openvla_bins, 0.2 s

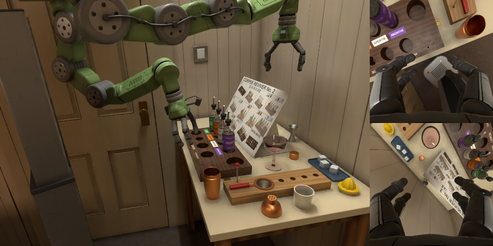R 378 -215 913, 9 92 38, -89 -10 44, 95, tips 19 -56 147, 18 55 147, -18 55 147, -18 -56 147. L 14 53 884, 32 90 29, -26 38 -89, 64, tips 18 40 146, 18 -40 146, -18 -39 146, -18 40 146. Base. Camera 529, -7 -93 -36

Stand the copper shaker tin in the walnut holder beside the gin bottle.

128 128 128 128 128 128 194 128 128 128 128 128 128 128 128 128 128 128 128 148 150 94 133 148 144 130 128 128 128 128 128 128 128 128 128 128 128 128 128 128 128
